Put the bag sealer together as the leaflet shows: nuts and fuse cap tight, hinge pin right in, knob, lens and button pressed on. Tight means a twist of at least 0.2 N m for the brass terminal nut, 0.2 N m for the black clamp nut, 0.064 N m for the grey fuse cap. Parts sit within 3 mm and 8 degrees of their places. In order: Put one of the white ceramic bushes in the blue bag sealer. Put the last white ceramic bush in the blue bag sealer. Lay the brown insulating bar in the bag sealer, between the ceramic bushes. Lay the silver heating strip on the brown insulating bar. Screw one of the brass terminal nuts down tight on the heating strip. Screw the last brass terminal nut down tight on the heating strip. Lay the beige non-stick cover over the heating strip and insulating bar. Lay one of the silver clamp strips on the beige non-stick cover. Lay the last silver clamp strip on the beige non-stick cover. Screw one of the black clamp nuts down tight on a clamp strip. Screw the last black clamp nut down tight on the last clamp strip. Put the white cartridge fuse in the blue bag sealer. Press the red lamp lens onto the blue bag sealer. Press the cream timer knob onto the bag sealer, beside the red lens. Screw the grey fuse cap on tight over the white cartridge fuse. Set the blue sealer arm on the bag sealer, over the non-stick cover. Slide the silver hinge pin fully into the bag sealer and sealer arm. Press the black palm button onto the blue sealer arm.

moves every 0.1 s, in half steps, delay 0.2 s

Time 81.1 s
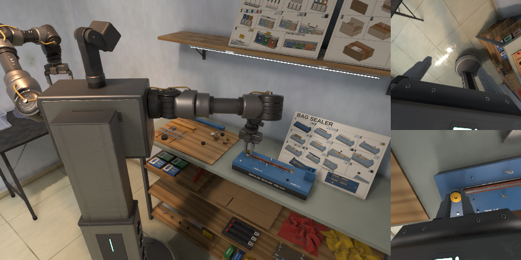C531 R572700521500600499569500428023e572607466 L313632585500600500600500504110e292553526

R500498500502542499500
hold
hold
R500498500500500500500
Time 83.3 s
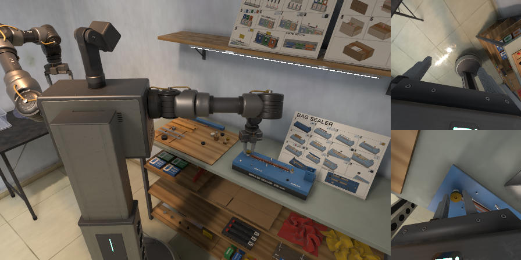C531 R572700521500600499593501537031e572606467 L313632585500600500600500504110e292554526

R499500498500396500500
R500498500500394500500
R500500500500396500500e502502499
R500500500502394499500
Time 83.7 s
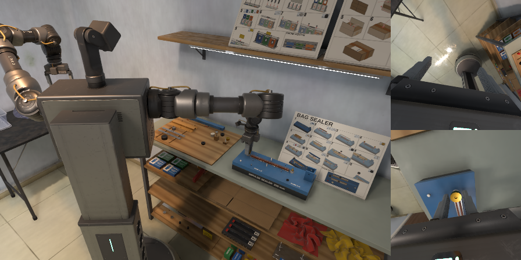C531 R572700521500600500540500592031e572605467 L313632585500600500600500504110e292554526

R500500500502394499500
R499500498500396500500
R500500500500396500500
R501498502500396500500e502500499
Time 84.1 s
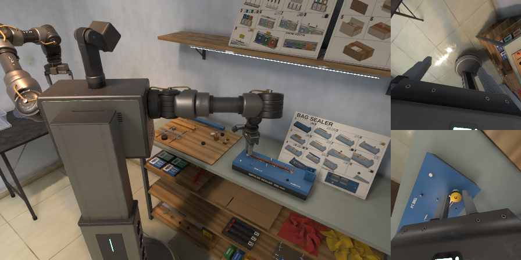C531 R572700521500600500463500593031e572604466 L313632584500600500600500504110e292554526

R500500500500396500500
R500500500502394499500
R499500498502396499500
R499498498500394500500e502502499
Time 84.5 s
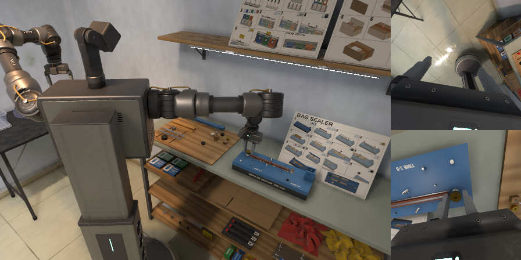C531 R572700521500600500409500541031e572604467 L313632585500600500600500504110e292554526

R500500500500396500500
R499500503500418500500
R500500500500460500500
R500500500500490500500
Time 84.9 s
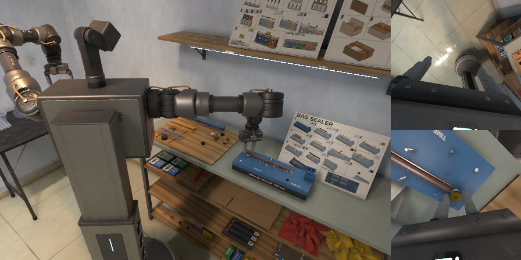C531 R572700521500600500404500470031e572603467 L313632585500600500600500504110e292554526

hold
hold
R499498498500500500482
hold
R500500500
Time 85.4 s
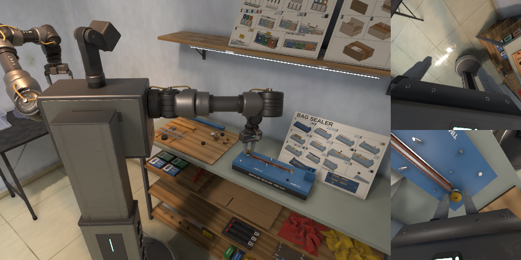C531 R572700521500600500406500466031e572603467 L313632585500600500600500504110e292554526

hold
R500500500500508500500
R500500500500544500500
R500500500500582500500
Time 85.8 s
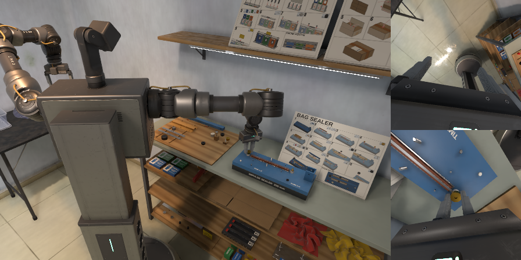C531 R572700521500600500405500468023e572603467 L313632585500600500600500504110e292554526

R500500500500600500500
R500500500500604500500e500506500
R500500500500604500500
R500500500500604500500
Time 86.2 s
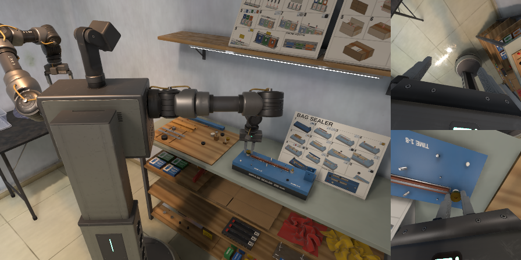C531 R572700521500600500410500543023e572604466 L313632585500600500600500504110e292554526

R500500500500604500500
R500500500500604500500e502506499
R500500500500604500500
R500500500500606500500
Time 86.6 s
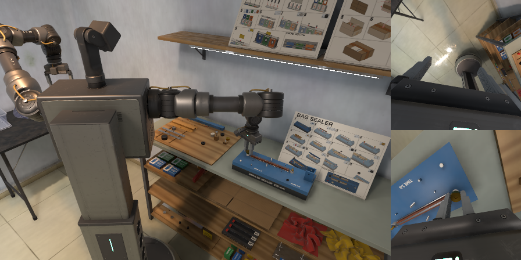C531 R572700521501600500457500590023e572604466 L313632585500600500600500504110e292554526

R500500500500604500500
R500500500500602500500
R500500500500604500500e503508498
R500500500500604500500
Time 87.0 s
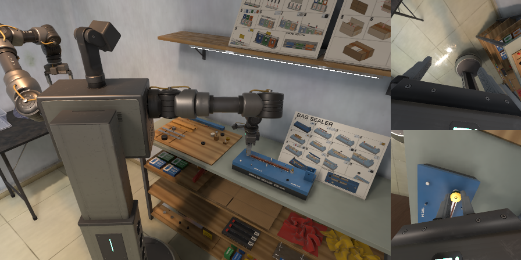C531 R572700521501600500541500591023e572604467 L313632585500600500600500504110e292554526

R500500500500606500500
R500500500500606500500
R500500500500604500500
R500500500500604500500
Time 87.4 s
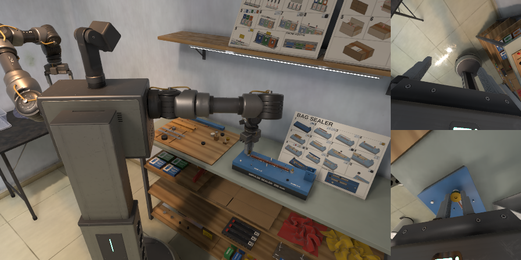C531 R572700521500600499590500544023e572605467 L313632585500600500600500504110e292554526

R500500500500604500500e500508496 Le498500501
R500500500500598500500
R500500500500564500500
R499500498500524500500
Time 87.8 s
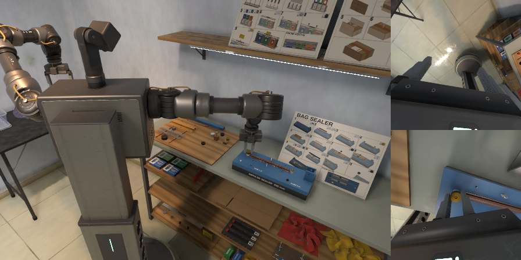C531 R572700521500600499596500472025e572606467 L313632585500600500600500504110e292554527

hold
hold
R500500500500546500500
R500500500500584500500
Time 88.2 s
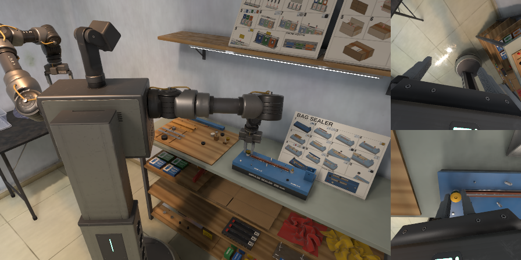C531 R572700521500600499593500462025e572606466 L313632585500600500600500504110e292554527

R500498500500564500500
hold
hold
hold
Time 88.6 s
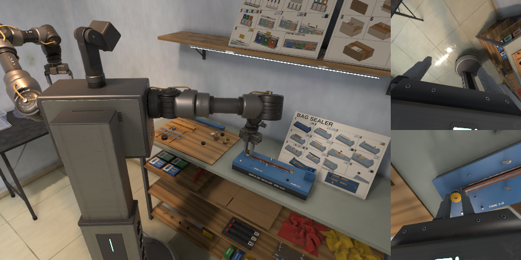C531 R572700521500600499570500428023e572606466 L313632585500600500600500504110e292554527

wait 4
R500498500500544500500
R500498500500582500500e498506497
R497498499500564500500 Le503494498
R497498499
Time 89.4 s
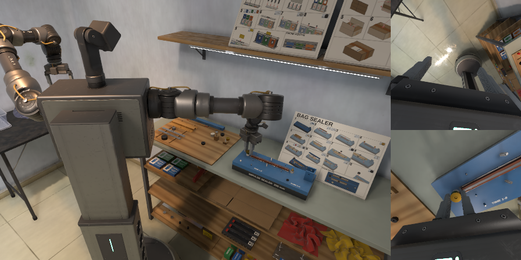C531 R572700521500600499546499411025e572607466 L313632585500600500600500504110e292554526

hold
R500498500
R500498500500502500510
R500498500502502499509
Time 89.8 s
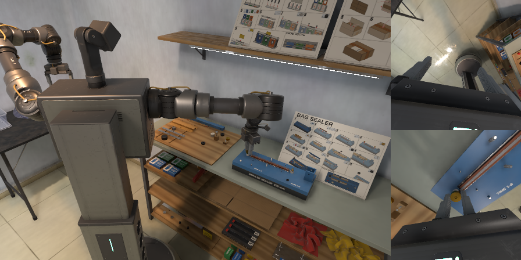C531 R572700521500600499537499407025e572606466 L313632585500600500600500504110e292553526

hold
hold
R500498500
R498486501
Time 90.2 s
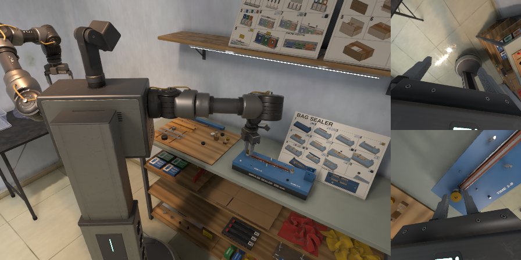C531 R572700521500600500536500407034e572606466 L313632584500600500600500504110e292553526

R497474507500496500504
R489470528500486500500
R480476552498474501500
R474488569498468501500
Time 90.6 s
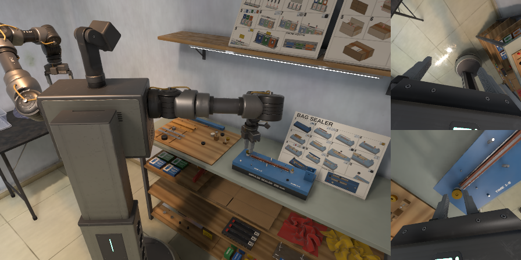C531 R571696523500600500540500408038e572606467 L313632584500600500600500504110e292553526

R471502576500464500500
R471512576500464500500
R471518576500464500500
R471520576500464500500
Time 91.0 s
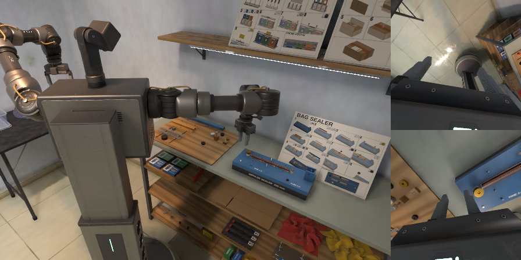C531 R565695539500600500562500422038e572607483 L313632585500600500600500504110e292553526

R471520576500462500500
R471520576502462499500e483506580
R471522576502464499500
R471522576502464499500
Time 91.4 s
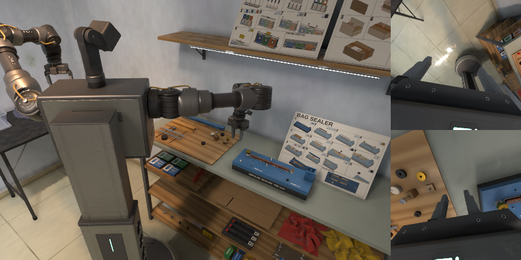C531 R559700555500600499581500442038e568610500 L313632585500600500600500504110e292553526

R471524571500466500500
R475520564500470500500
R482516551500476500500
R487512533502484499500
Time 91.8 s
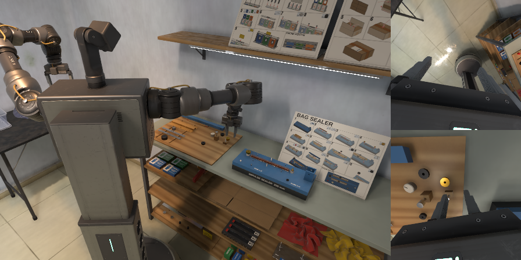C531 R553705571500600499593500464038e562612516 L313632585500600500600500504110e292553526

R492508519502490499500
R499504505
hold
hold
